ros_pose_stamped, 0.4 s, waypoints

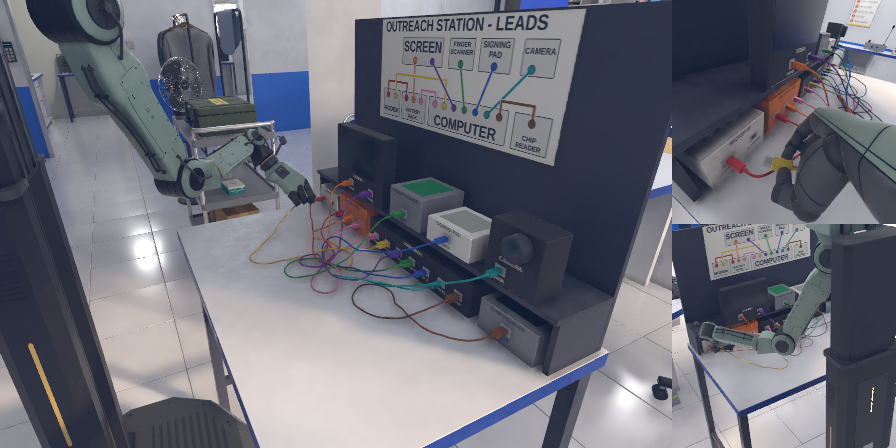R 587 303 50, 43 14 -89, 28 -96 -2, 2, tips 21 40 128, 25 69 131, 8 54 76, -14 51 68. Camera 172 -937 566, 35 84 -42, 92 -39 -1
pose: {position: {x: 0.5869, y: 0.3027, z: 0.0501}, orientation: {x: -0.963, y: -0.133, z: -0.229, w: 0.041}}
gripper: {position: 0.0023}
thumb: {thumb_x: 0.0210, thumb_y: 0.0402, thumb_z: 0.1284}
index: {index_x: 0.0246, index_y: 0.0694, index_z: 0.1312}
middle: {middle_x: 0.0082, middle_y: 0.0539, middle_z: 0.0757}
ring: {ring_x: -0.0138, ring_y: 0.0512, ring_z: 0.0676}

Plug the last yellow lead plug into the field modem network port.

pose: {position: {x: 0.6090, y: 0.2821, z: 0.0408}, orientation: {x: -0.973, y: -0.028, z: -0.227, w: 0.021}}
gripper: {position: 0.0000}
thumb: {thumb_x: 0.0253, thumb_y: 0.0568, thumb_z: 0.1199}
index: {index_x: 0.0281, index_y: 0.0529, index_z: 0.1208}
middle: {middle_x: 0.0083, middle_y: 0.0540, middle_z: 0.0756}
ring: {ring_x: -0.0137, ring_y: 0.0519, ring_z: 0.0671}
